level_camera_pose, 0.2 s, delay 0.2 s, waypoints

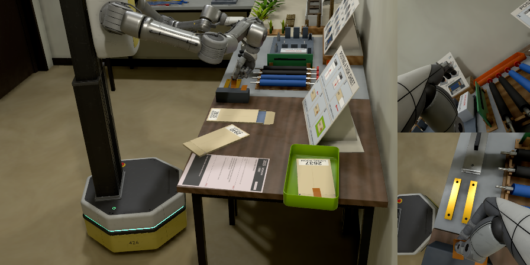R 103 916 2094, -58 68 -45, 23 67 71, 0, tips 17 39 134, 19 51 134, 7 49 67, -11 47 60. L 190 828 2386, 47 88 -5, -88 47 8, 104, tips 6 39 115, 25 -142 112, 6 -143 112, -11 -143 108. Base. Camera 1000, -4 49 87, 100 7 0
R526729774442568455523567571000t500500500i500500500m500500500r500500500 L548707847547588495412547508104t500500500i500500500m500500500r500500500 B500500500

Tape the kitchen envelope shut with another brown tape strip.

R527721775441567455523567571000t501505499i501497499m500499501 L548707846547588496412548509104
